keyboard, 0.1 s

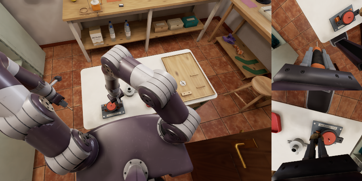R -126 810 328, 0 100 0, -80 0 -60, 14. L -418 659 254, 0 100 0, 89 0 -46, 30. Base. Head -13 63. Camera 969, 0 89 45, 100 0 0

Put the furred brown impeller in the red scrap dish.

R> d25 f2 w4 x14 L> x30
